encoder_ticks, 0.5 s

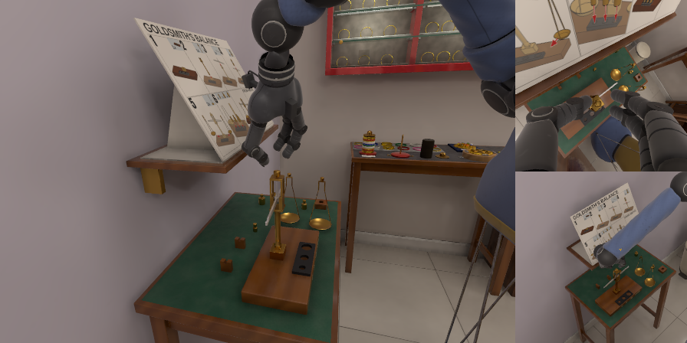R joints 141 -8 -129 102 -74 40 -51, 683 26 301, 9 -49 -87, -70 -65 29, 30, tips 0 -27 176, 15 25 178, -15 26 178. Torso joints 608. Base. Camera 616 605 462, 17 -93 -33, -99 -16 -4
3653,1958,578,3203,1212,2506,1471,30,0,-27,176,15,25,178,-15,26,178,608,0,0,2048

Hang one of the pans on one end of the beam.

3700,2037,576,3340,1295,2381,1331,30,0,-27,176,15,25,178,-15,25,178,608,0,0,2048
